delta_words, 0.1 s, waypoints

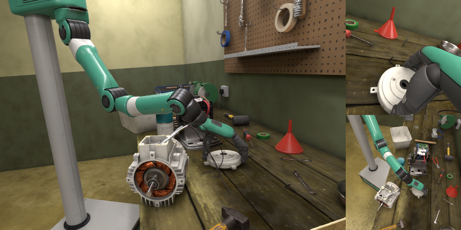R 166 333 738, 9 98 18, 97 -5 -24, 119, tips 23 -11 153, 32 129 154, 5 128 156. Camera 1214, -2 22 98, 100 7 0

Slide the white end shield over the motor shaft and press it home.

R left 8 up 10 away 12 ccw 15 close 15t499530504i501485504m500484501
